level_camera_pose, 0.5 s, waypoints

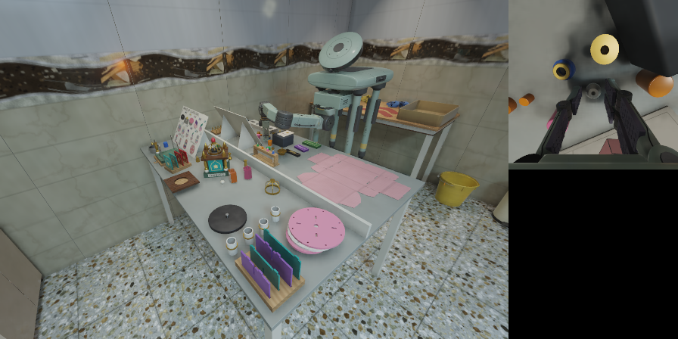R 61 636 1556, 0 100 0, 13 0 -99, 37. Base. Camera 663, -2 51 86, 100 4 0
R515659639500600500513500401037 B500500500

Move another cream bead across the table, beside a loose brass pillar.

R515660639500600500513500401012
